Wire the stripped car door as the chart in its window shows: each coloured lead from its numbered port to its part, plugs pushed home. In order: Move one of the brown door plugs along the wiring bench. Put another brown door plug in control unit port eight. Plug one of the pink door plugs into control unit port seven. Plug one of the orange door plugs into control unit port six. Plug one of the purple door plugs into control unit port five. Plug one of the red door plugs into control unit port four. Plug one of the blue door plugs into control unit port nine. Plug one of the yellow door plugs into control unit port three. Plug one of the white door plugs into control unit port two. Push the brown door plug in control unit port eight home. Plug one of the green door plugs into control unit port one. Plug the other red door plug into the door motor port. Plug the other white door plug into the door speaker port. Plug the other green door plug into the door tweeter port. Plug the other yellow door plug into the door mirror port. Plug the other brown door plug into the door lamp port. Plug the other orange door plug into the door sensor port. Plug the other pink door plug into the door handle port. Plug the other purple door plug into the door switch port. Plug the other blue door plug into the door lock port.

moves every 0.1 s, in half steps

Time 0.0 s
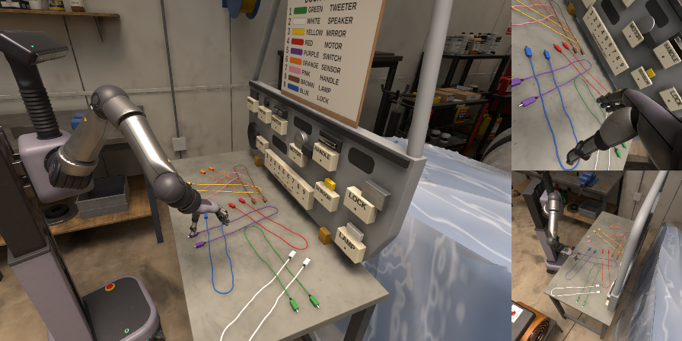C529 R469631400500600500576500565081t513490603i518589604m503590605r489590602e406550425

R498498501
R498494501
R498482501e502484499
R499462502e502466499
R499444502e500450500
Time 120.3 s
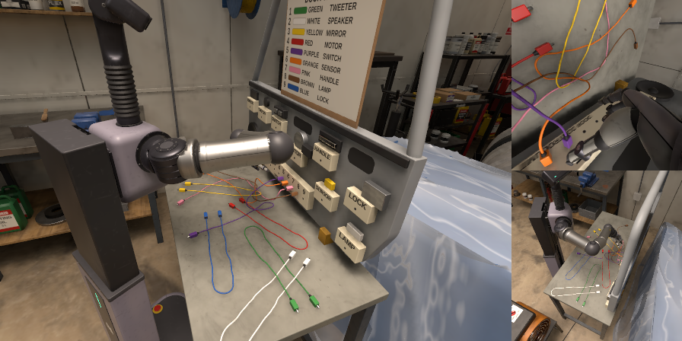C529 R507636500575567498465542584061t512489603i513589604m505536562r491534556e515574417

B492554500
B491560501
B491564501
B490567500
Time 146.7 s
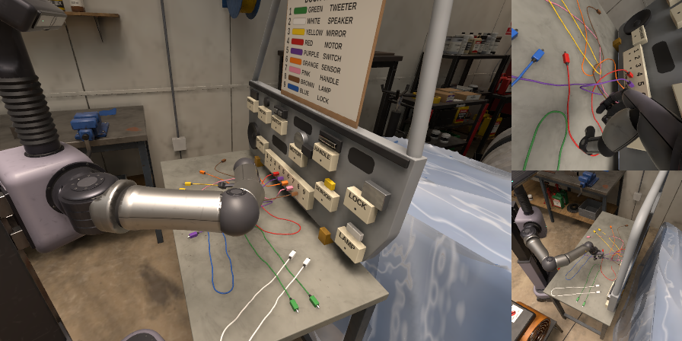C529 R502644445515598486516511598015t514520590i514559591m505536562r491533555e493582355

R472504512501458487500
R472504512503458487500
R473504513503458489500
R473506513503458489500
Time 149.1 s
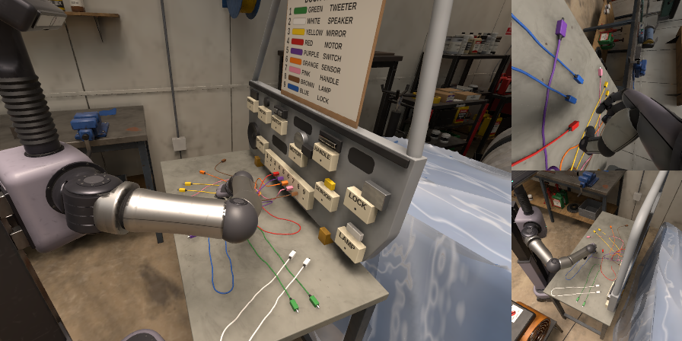C529 R478650459520583553405503531015t514520590i514559591m505536562r491533555e493592359

R478506512512460499500
R478506512512460499500
R478506512513460501500
R476506512513460501500
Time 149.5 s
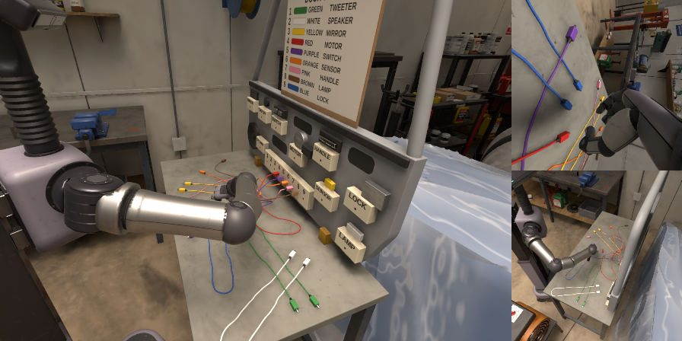C529 R474651461507578562400502509015t514520590i514559591m505536562r491533555e492596363

R479506514513460503500
R479504514513462503500
R484504510509472502500
R491500504
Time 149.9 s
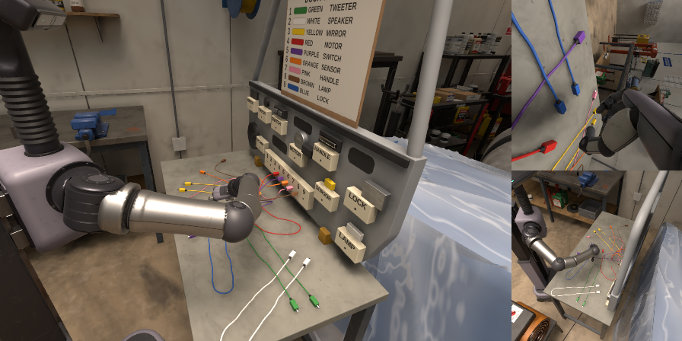C529 R471652463492574567401500487015t514520590i514559591m505536562r491533555e491599368

hold
hold
hold
R493510504502490501500
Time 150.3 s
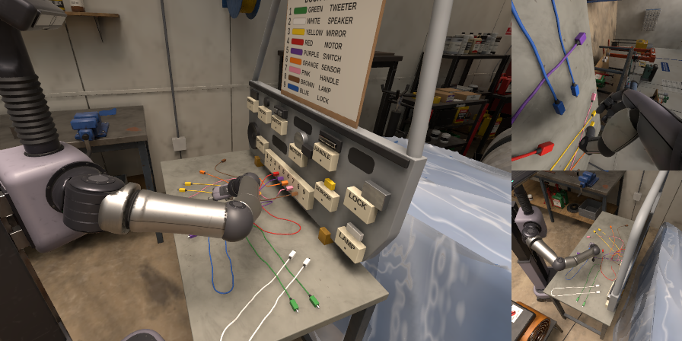C529 R470652463490573567401501485015t514520590i514559591m505536562r491533555e490599369

R487522507505480503500
R486544510505478503500
R489556507504484501500
R495556503
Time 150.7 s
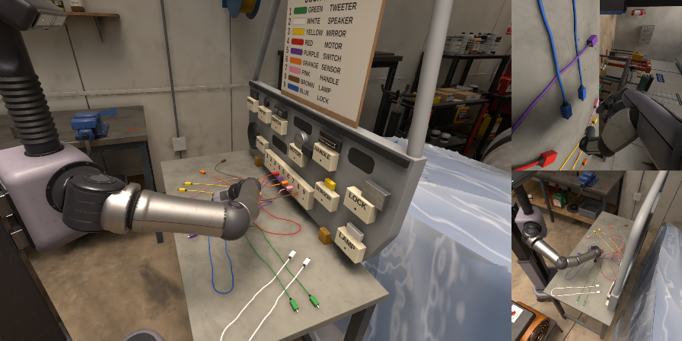C529 R468659465482571568403500474015t514520590i514559591m505536562r491533555e489603373

R496544499e490526509
R498526499e493520504
R498512499500500500500
hold
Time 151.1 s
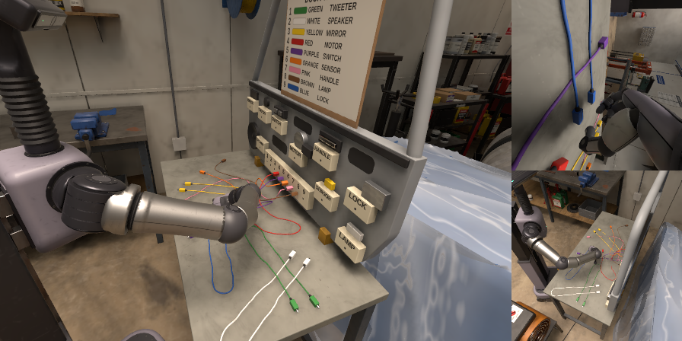C529 R468664464481571568404500473015t514520590i514559591m505536562r491533555e487607375

hold
hold
R497512503498500499500
R497526505496500499500
R495536505
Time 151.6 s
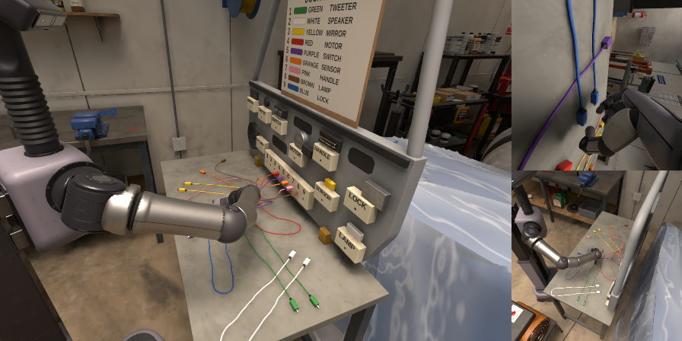C529 R468666465481572567404500473015t514520590i514559591m505536562r491533555e487607376

R497534505496500499500
R497526503
R498518501
R496510501
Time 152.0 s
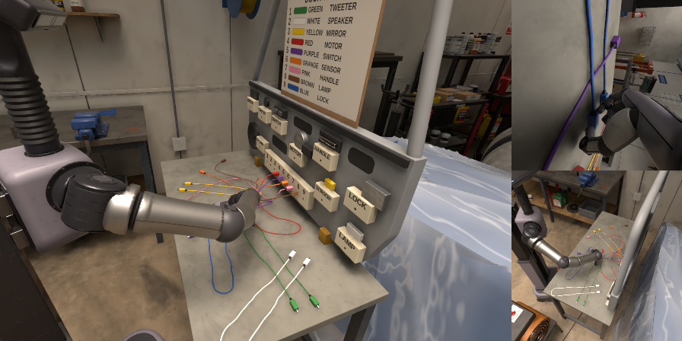C529 R468671465481573566404499473015t514520590i514559591m505536562r491533555e485609378

hold
hold
hold
Rt501504500i500496500
hold
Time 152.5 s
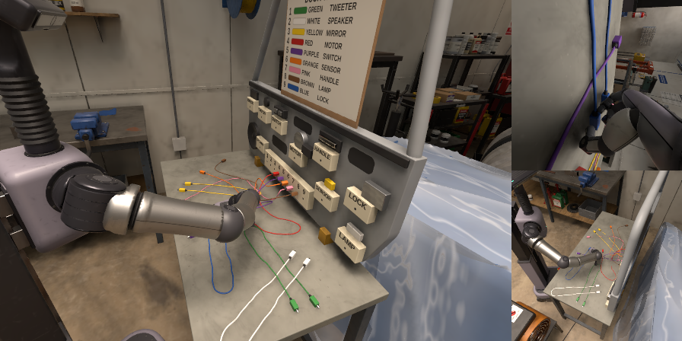C529 R468671465481573565404499473013t514521590i514557591m505536562r491533555e485610379

Rt500504500i500496500
Rt500503500i500496500
Ri500496500
Rt500502500i500496500
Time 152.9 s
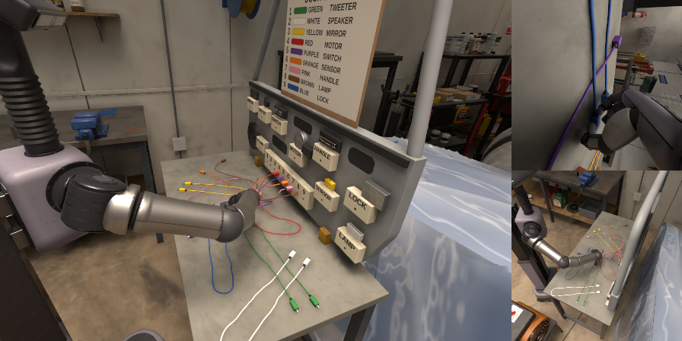C529 R468671465481573566404499473007t514525590i515552591m505536562r491533555e485610379

Rt500502500i500496500
Rt500503500i500495500
Rt500499500i500499500
Rt501507496i502493495m500500499r500500499
